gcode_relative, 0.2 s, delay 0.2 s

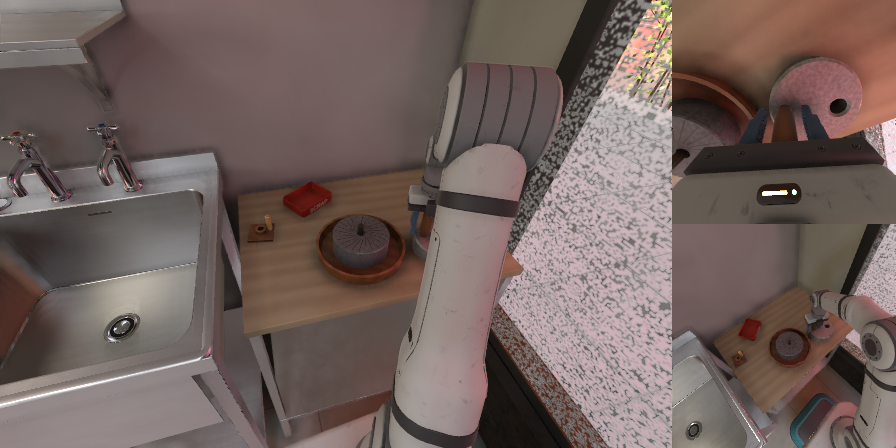R 498 -285 861, -1 1 -100, -45 -89 0, 50. Base. Camera 3 124 1409, 71 -24 -66, -31 -95 0

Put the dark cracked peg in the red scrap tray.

G91 G1 X0.5 Y0.3 Z34.3
